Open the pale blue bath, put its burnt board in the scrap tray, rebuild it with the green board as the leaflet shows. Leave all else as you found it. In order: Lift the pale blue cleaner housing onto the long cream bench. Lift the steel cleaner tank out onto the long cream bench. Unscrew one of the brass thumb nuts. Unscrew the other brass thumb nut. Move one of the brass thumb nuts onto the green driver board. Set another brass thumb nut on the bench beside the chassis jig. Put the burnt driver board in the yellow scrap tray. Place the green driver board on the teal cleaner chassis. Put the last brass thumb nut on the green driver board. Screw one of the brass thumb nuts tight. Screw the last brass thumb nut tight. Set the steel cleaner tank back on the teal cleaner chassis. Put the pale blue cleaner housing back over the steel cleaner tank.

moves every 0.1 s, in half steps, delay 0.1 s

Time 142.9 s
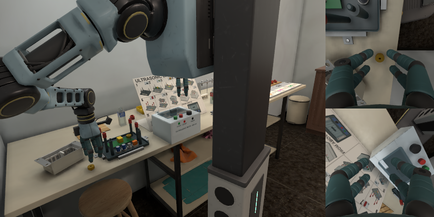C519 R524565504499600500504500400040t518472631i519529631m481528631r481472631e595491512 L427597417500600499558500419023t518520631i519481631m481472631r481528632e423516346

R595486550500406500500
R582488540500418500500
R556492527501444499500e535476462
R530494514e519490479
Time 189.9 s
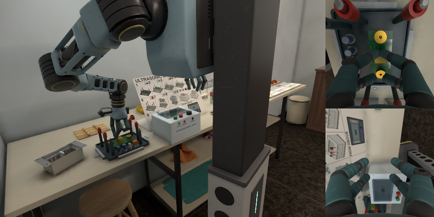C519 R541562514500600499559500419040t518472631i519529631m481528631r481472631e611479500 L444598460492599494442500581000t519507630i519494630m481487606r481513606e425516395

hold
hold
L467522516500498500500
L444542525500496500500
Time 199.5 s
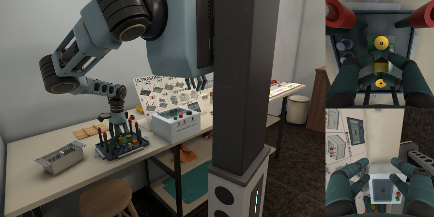C519 R541562514500600499559500419040t518472631i519529631m481528631r481472631e611479500 L443604456491599494441500580000t518509631i519495629m481487606r481513606e425518393

L484466547t501494497i500500501
L446502567t501497499i500501500
L448530542t500498499i500502499
L484530494
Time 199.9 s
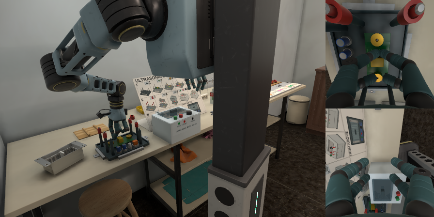C519 R541562514500600500559500419040t518472631i519529631m481528631r481472631e611479500 L440601461492599493440501580000t519507630i519493630m481487606r481513606e426516396

L525516449
L549504420
L544488437
L519466488i500492503
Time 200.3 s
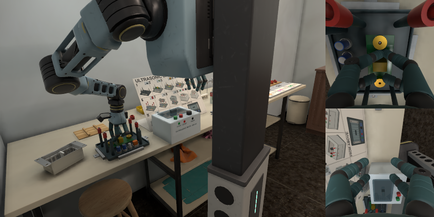C519 R541562514500600499559500419040t518472631i519529631m481528631r481472631e611479500 L443604456492599494441500581000t518511632i519497628m481487606r481513606e426518393

L500454533t501493497i500498501
L493464540t501496499i500501500
Lt500498499
Lt500499500
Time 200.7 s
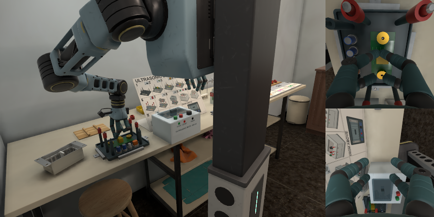C519 R541562514500600500559500419040t518472631i519529631m481528631r481472631e611479500 L444598459492599494440500580000t519507630i519493630m481487606r481513606e425516394

hold
hold
L500498497
hold
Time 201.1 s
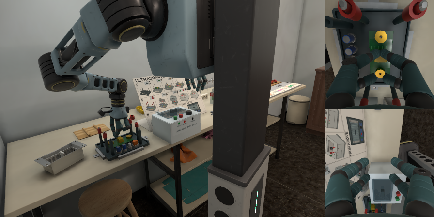C519 R541562513500600500559500419040t518472631i519529631m481528631r481472631e611479500 L444598459492599494440500580000t519507631i519494630m481487606r481513606e425516395

hold
L500500500
hold
hold
hold
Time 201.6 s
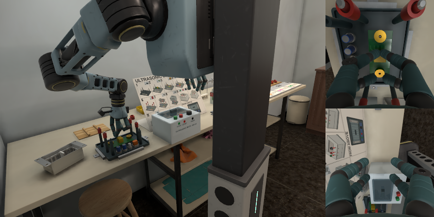C519 R541562514500600500559500419040t518472631i519529631m481528631r481472631e611479500 L444598459492599494440500580000t519507631i519494630m481487606r481513606e425516395

L469524515
L446546526
L463546504
L506528467
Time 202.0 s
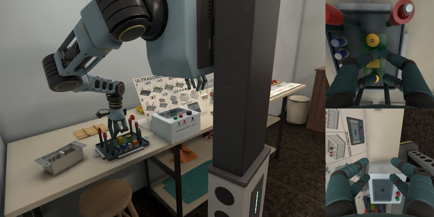C519 R541562514500600500559500419040t518472631i519529631m481528631r481472631e611479500 L438603462492599493440501580000t519507631i519494630m481487606r481513606e427518397

L540510433e480502457
L549498423e477496454
L530478462i500495502
L506458517t500493497
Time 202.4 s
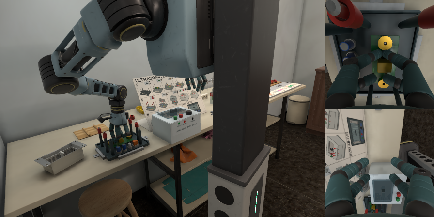C519 R541562514500600499559500419040t518472631i519529631m481528631r481472631e611479500 L444604455491599494441500581000t518510632i519496629m481487606r481513606e425518392

L493458543t501494497i500499500
Lt500497499i500501499
L499488516
Lt500499500
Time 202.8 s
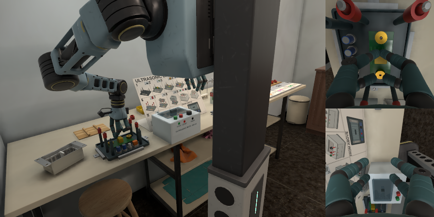C519 R541562514500600500559500419040t518472631i519529631m481528631r481472631e611479500 L444598459492599494440500580000t519507630i519493629m481487606r481513606e425516395

hold
hold
hold
hold
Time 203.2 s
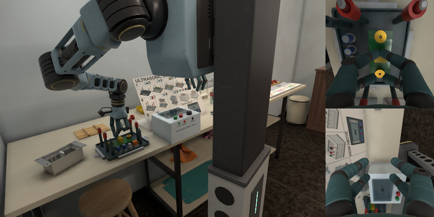C519 R541562513500600500559500419040t518472631i519529631m481528631r481472631e611479500 L444598459492599494440500580000t519507631i519494629m481487606r481513606e425515395

L500500497
hold
hold
hold
hold
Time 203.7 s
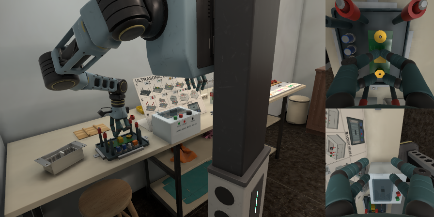C519 R541562513500600500559500419040t518472631i519529631m481528631r481472631e611479500 L444598459492599494440500580000t519507631i519494629m481487606r481513606e425516395

L500474497
L500446497
L497410497
L493390493
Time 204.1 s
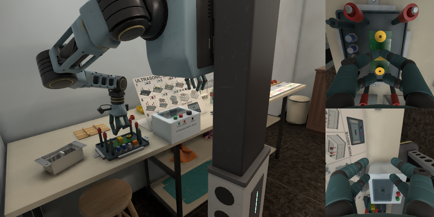C519 R541562514500600500559500419040t518472631i519529631m481528631r481472631e611479500 L444593459492599494440500580000t519507631i519494629m481487606r481513606e424514394

L469390477501496499500
L442406460503490497500
L413436441503484494500
L395462428503480494500
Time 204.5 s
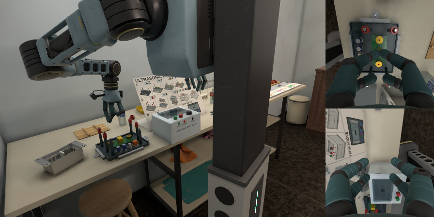C519 R541562514500600500559500419040t518472631i519529631m481528631r481472631e611479500 L438577456493600495438499579000t519507631i519494629m481487606r481513606e419507389

L385478424503478494500
L383488420504478496500
L383490420504478496500e486474411
L383492420504478496500
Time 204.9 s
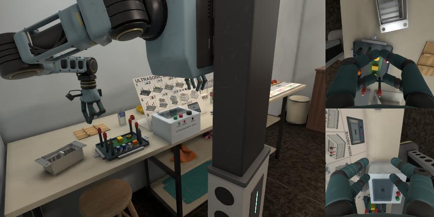C519 R541562513500600500559500419040t518472631i519529631m481528631r481472631e611479500 L418573442497600497428500569000t519507631i519494629m481487606r481513606e413502370

L384490423504478496500
L387490425504478496500
L400492432504480498500
L418494444504484498500
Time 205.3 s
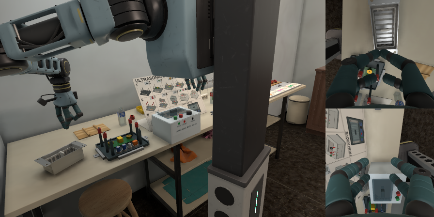C519 R541562513500600500559500419040t518472631i519529631m481528631r481472631e611479500 L401572432500600499421501561000t519507631i519494629m481487606r481513606e413499360

L448496463503490500500
hold
L491498492
hold
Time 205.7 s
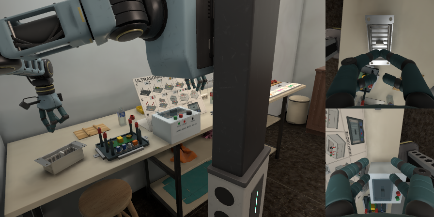C519 R541562513500600500559500419040t518472631i519529631m481528631r481472631e611479500 L393571426501600500418500557000t519507631i519494629m481487606r481513606e414498355

hold
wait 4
L504498498
hold
hold
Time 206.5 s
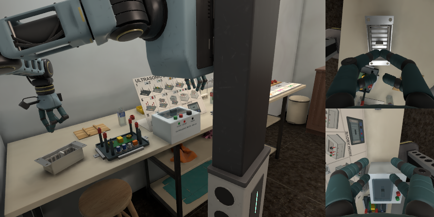C519 R541562513500600500559500419040t518472631i519529631m481528631r481472631e611479500 L393571426500600500418500557000t519507631i519494629m481487606r481513606e414498355

hold
Lt500499499
Lt500507502i500493503m500495508r500505508
Lt500526506i500473507m500479522r500521522
Lt500546504i500453505m500459526r500541526
Lt500551498i500447499m500452518r500548518
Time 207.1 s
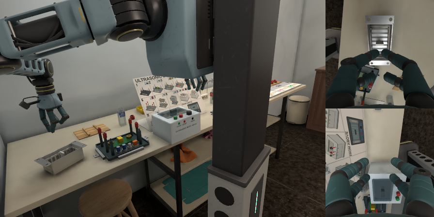C519 R541562513500600500559500419040t518472631i519529631m481528631r481472631e611479500 L393571426500600500418500557024t519521635i519481634m481478619r481522619e414498355

Lm500464507r500536507
Lm500479500r500521500
Lt500506498
Li500496499
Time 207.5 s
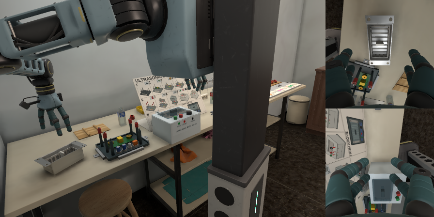C519 R541562513500600500559500419040t518472631i519529631m481528631r481472631e611479500 L393571426500600500418500557110t519564632i519438632m481437632r481563632e414498355

L500504497t500496500i500504500m500504500r500496500
L500520497
L501542499
L501556499t500496499i500504499m500504499r500496499
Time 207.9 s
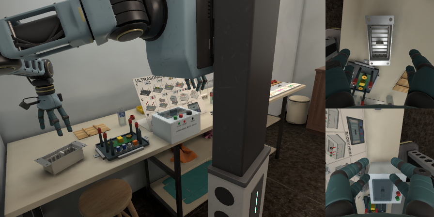C519 R541562513500600500559500419040t518472631i519529631m481528631r481472631e611479500 L393572426500600500418500557108t519562632i519438632m481437632r481563632e414498355

L501560499i500504500m500504500r500496500
L501544499t500498500i500501500m500502500r500498500
L501524499t500490502i500516503m500516503r500484503
Lt500498500i500501500m500501500r500499500
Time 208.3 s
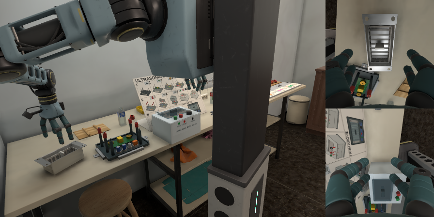C519 R541562513500600500559500419040t518472631i519529631m481528631r481472631e611479500 L393581426501600500418500557100t519558631i519442631m481441631r481559631e414502357

Lt500490501i500515502m500515502r500485502
Lt500504499i500494498m500495498r500505498
hold
L501512499500498500500r500508498
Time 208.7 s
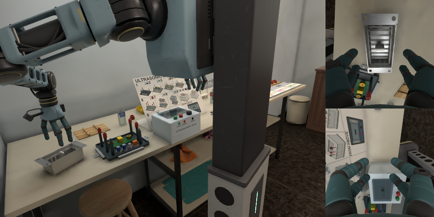C519 R541562513500600500559500419040t518472631i519529631m481528631r481472631e611479500 L393582426500600500418500557087t519553632i519450633m481449633r481550633e414502357

L500538497
L500564497
L501582496500498500500e505528527
L503582497
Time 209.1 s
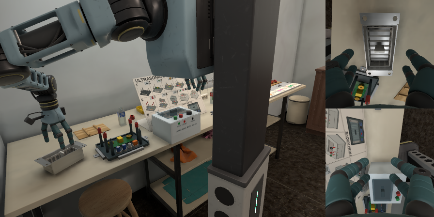C519 R541562513500600500559500419040t518472631i519529631m481528631r481472631e611479500 L393588426501600500417501556097t519557631i519443631m481444631r481557631e415506359

L503572497
L501552499
L501530499
hold
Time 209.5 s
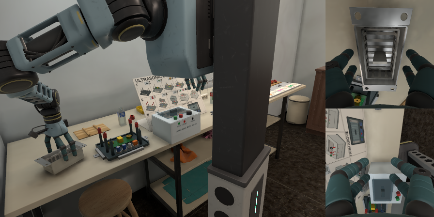C519 R541562513500600500559500419040t518472631i519529631m481528631r481472631e611479500 L393599426501600500417501555097t519557631i519443631m481444631r481557631e416509362

hold
hold
hold
Lt500489500i500512500m500512500r500488500
hold
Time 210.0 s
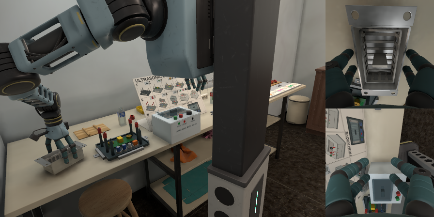C519 R541562513500600500559500419040t518472631i519529631m481528631r481472631e611479500 L393601426500600500417500555097t519557631i519443631m481444631r481557631e416509363

Lt500489500i500512500m500512500r500488500
Lt500489500i500511500m500511500r500489500
Lt500497500i500506500m500506500r500494500
Lt500488500i500519500m500520500r500480500
Lt500480498i500533496m500533496r500468496
Lt500478498i500535495m500536495r500465495
L501494499t500478498
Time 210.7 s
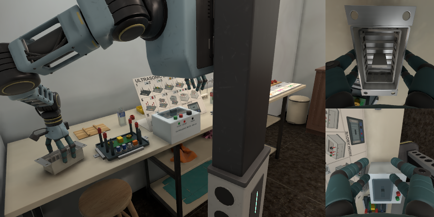C519 R541562513500600500559500419040t518472631i519529631m481528631r481472631e611479500 L393601426500600500417500555074t519545631i519455631m481455631r481545631e416509363

L501486499
L501474499
L501462499
L500446497
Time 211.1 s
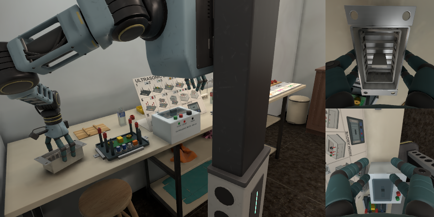C519 R541562513500600500559500419040t518472631i519529631m481528631r481472631e611479500 L393599426500600500417500555074t519545631i519455631m481455631r481545631e416509362

L500428497
L501410499
L501396499
L501392499
